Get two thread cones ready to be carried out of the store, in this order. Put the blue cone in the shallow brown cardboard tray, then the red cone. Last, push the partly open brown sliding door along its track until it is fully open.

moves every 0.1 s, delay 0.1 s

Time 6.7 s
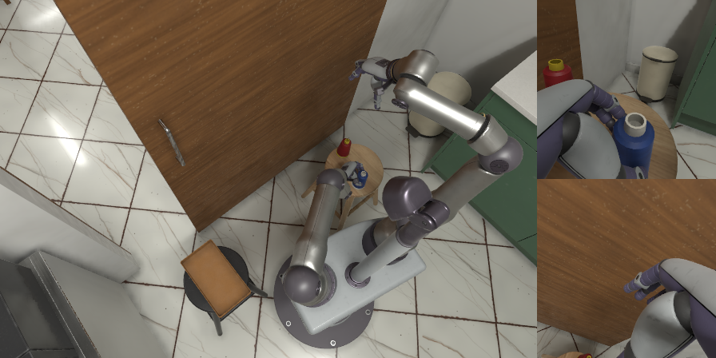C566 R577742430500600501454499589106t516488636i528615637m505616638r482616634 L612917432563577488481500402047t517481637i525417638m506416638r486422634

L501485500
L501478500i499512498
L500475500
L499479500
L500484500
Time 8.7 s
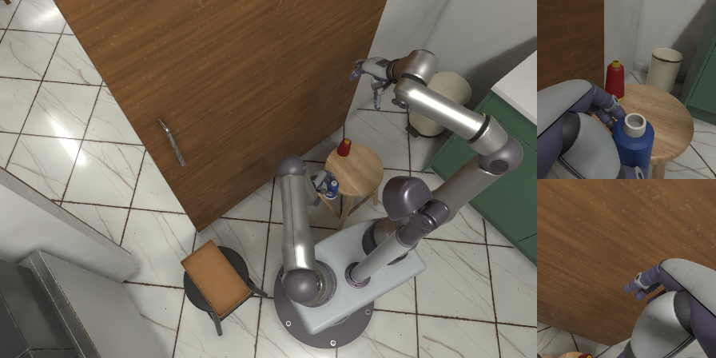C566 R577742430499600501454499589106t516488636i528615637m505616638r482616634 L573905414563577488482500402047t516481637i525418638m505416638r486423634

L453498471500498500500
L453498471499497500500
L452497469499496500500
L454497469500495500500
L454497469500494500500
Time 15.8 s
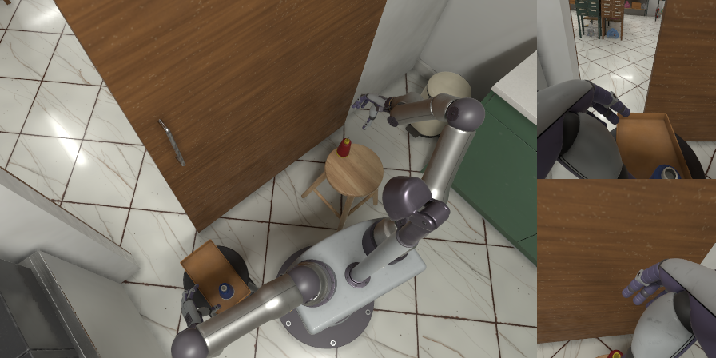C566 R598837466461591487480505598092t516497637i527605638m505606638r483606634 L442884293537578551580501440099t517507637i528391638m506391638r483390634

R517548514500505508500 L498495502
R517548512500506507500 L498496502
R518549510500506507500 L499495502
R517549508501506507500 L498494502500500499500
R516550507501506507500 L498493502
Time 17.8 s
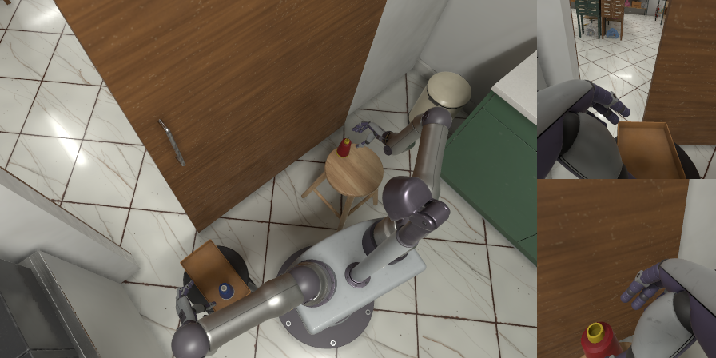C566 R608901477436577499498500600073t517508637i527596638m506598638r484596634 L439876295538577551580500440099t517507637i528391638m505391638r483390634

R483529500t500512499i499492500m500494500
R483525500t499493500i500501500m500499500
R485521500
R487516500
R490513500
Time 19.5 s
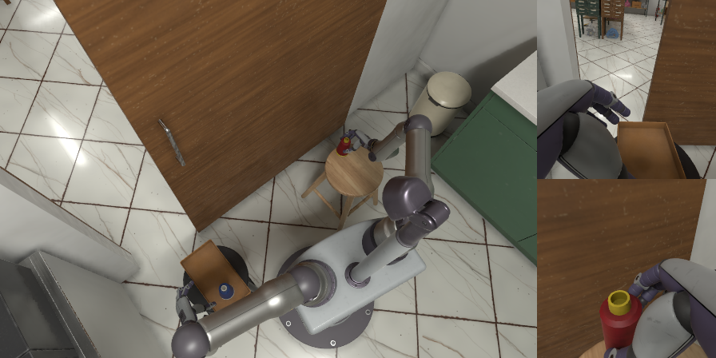C566 R597917477436577499499500600053t517516637i526586638m505586638r485586634 L439876295538577551580500440099t517507637i528391638m505391638r483390634

Ri499494500m500501500r500495500
Rt500503500i500498500m500499500r501494500
Rt501512499i500495499m500497500
Rt501520497i499492498m500494499
R500499500t501520497i499490498
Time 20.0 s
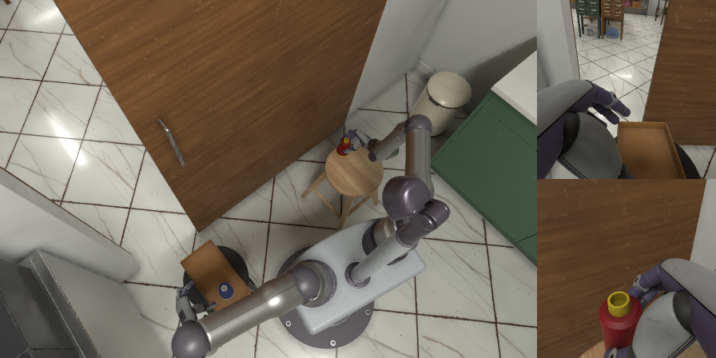C566 R597917477436577499499500600049t517517637i525580639m506584638r486578634 L439876295538577551580500440099t517507637i528391638m506391638r483390634

R500493500t501520496i499488497m500493498r500496499
R500486500m500492498
R500479500
R500476500
R500477500
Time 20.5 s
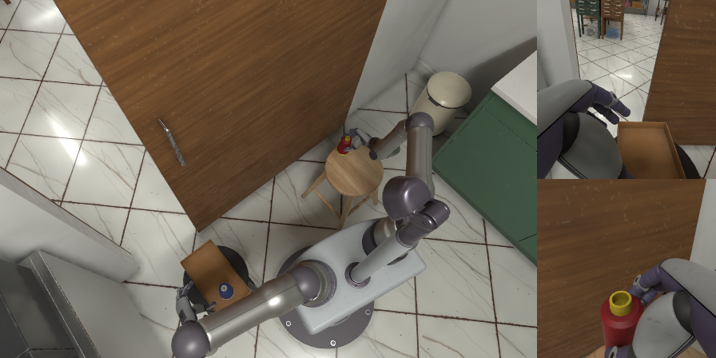C566 R597912477436577499499500600047t517518637i525580638m506583638r486577634 L439876295538577551580500440099t517507637i528391638m506391638r483390634

R500483500
R500492500
R500498500
hold
hold
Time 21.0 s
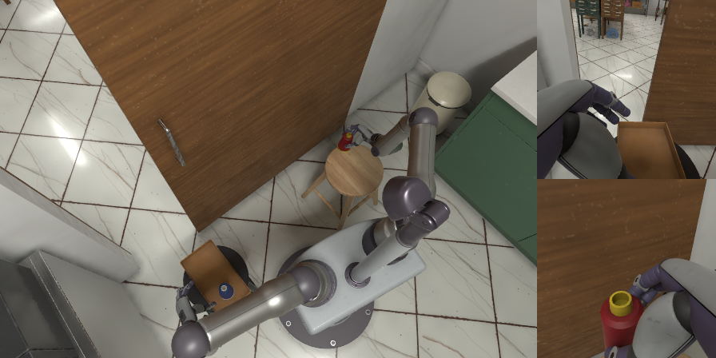C566 R597905477436577499499500600047t517518637i525579638m505583638r486577634 L439876295538577551580500440099t517507637i528391638m506391638r483390634

R492500497500499501500
R483500492500497500500
R471500485500494500500
R464500480500493500500
R459501474500492500500
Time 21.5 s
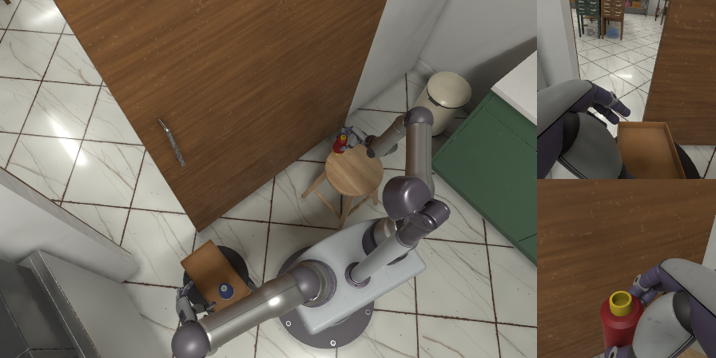C566 R590905474436577496494500600047t517518637i525579638m506583638r486577634 L439876295538577551580500440099t517507637i528391638m505391638r483390634

R458501471500491500500
R459500469500491500500
R460500468500491500500
R461501466500492501500
R460500464500491501500
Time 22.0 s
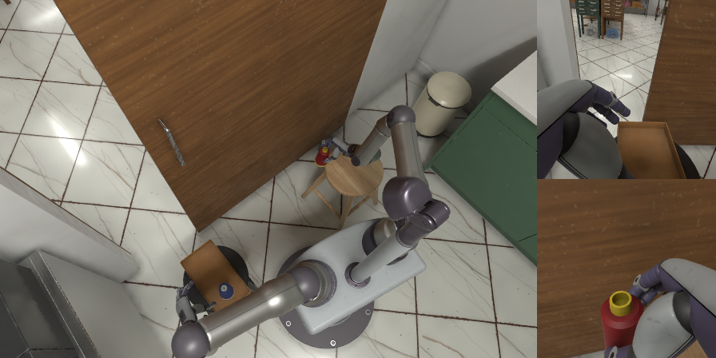C566 R566905456438577485477500597047t517518637i525579638m506583638r486577634 L439876295538577551580500440099t517507637i528391638m506391638r483390634

R461500464500491500500
R462500465500491500500
R462500464499491500500
R462499464499491500500
R461499464500490500500
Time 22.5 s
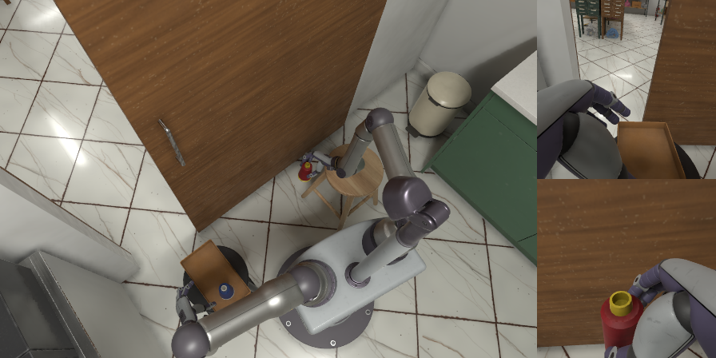C566 R544905437441577475461500592047t517518637i525579638m506583638r486577634 L439876295538577551580500440099t517507637i528391638m506391638r483390634

R461499465500490500500
R461499465500491500500
R460498465500491501500
R461499465500490501500
R460499465500490500500
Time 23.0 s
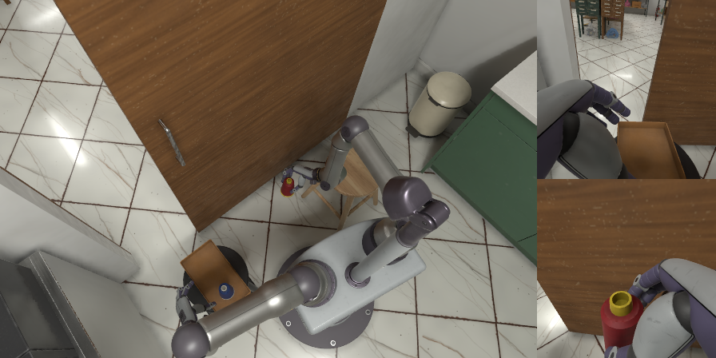C566 R523905417446577465446500584047t517518637i525579638m506583638r486577634 L439876295538577551580500440099t517507637i528391638m505391638r483390634

R460498465500491500500
R460498466500491500500
R460498465500491500500
R460498464500491500500
R462497465500492500500
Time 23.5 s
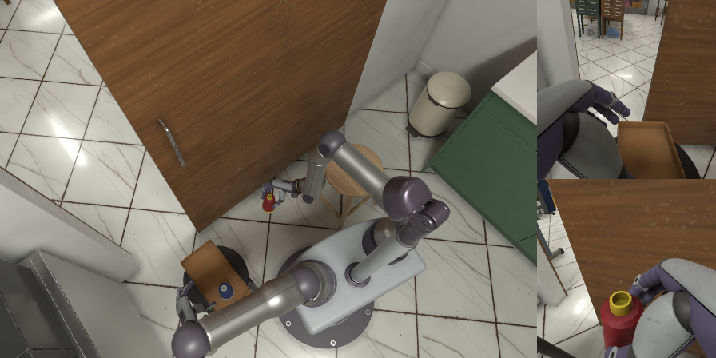C566 R503904400453577457433500574047t517518637i525579638m506583638r486577634 L439876295538577551580500440099t517507637i528391638m505391638r483390634

R463497465500492500500
R463497464500492500500
R463496463500492501500
R464495461500493501500
R465495461500493500500t500520497i499490498
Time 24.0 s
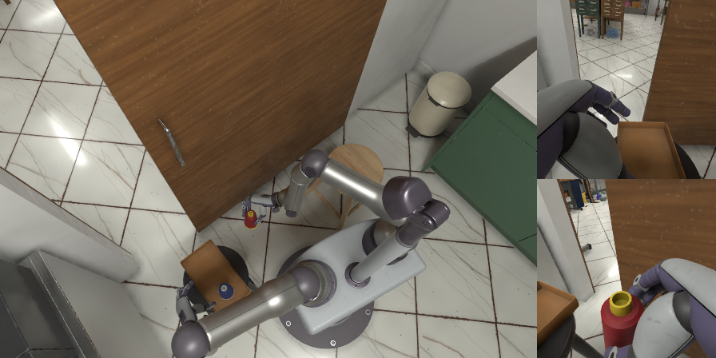C566 R481903378460577449421500562047t517518637i525579638m506583638r486577634 L439876295538577551580500440099t517507637i528391638m506391638r483390634

R466495460500493500500
R467495459500494500500
R469495459500494500500
R470494458500494501500
R471495457500494501500
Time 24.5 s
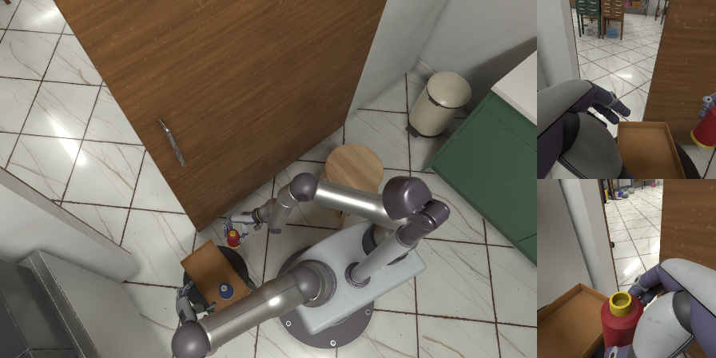C566 R463900355467577445414500551047t516518637i525579638m505583638r486577634 L439876295538577551580500440099t517507637i528391638m506391638r483390634

R473495456500494500500
R475497457500495500500
R479499462500496500500
R485502473
R490504483500498501500
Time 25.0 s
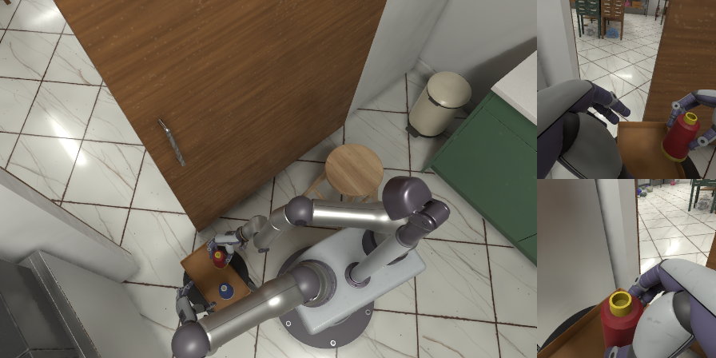C566 R449899333473577442410500543047t516518637i525579638m505583638r486577634 L439876295538577551580500440099t517507637i528391638m506391638r483390634

R495504492
hold
hold
hold
hold
R500506498
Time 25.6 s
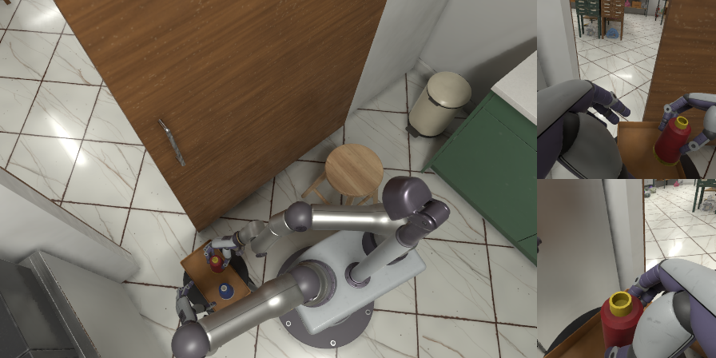C566 R447900330473576442409500542047t516518637i525579638m506583638r486577634 L439876295538577551580500440099t517507637i528391638m505391638r483390634

R500514496
R499521495
R498524494
R499525494
R499521496500501500500
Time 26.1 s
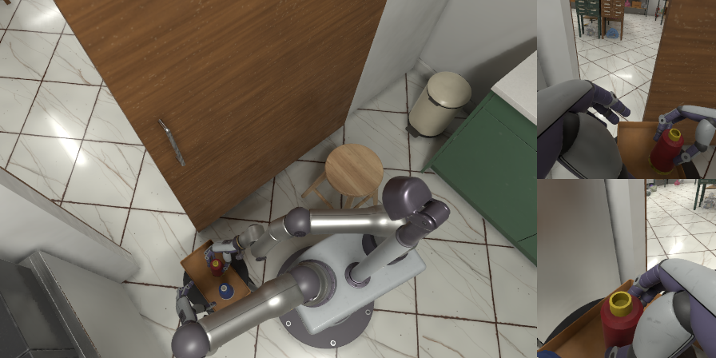C566 R447910327473577441409500542047t516518637i525579638m505583638r486577634 L439876295538577551580500440099t517507637i528391638m505391638r483390634

R499516498
R500511499
R501506500
R500502500
hold
